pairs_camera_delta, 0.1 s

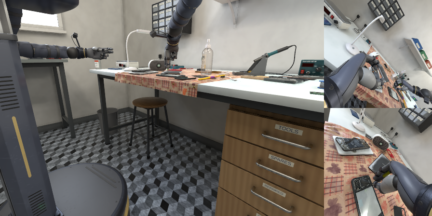R 33 -243 942, -3 89 45, -6 -45 89, 3, tips 15 37 124, 24 55 125, 5 55 125, -10 43 56, -22 42 51. L -338 -366 1042, 95 9 -31, -33 28 -90, 35, tips 15 -22 124, 24 -72 125, 6 -72 125, -10 -40 66, -22 -39 59. Base. Camera 856, 0 -96 -29

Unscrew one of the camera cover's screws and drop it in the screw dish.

R: position x=+3 y=+10 z=+1 rotation rx=-0.8 ry=-8.8 rz=-2.2 grip=-3 thumb thumb_x=+1 thumb_y=+14 thumb_z=-5 index index_x=-2 index_y=-8 index_z=-4 middle middle_x=+0 middle_y=-7 middle_z=-3 ring ring_x=+0 ring_y=+0 ring_z=+0 little little_x=+0 little_y=+0 little_z=+0 | L: position x=+1 y=+0 z=+1 rotation rx=-0.1 ry=+0.0 rz=+0.1 grip=-1 thumb thumb_x=+0 thumb_y=+0 thumb_z=+0 index index_x=+0 index_y=+0 index_z=+0 middle middle_x=+0 middle_y=+0 middle_z=+0 ring ring_x=+0 ring_y=+0 ring_z=+0 little little_x=+0 little_y=+0 little_z=-1 | base forward=+0 left=+0 turn_left=+0.0
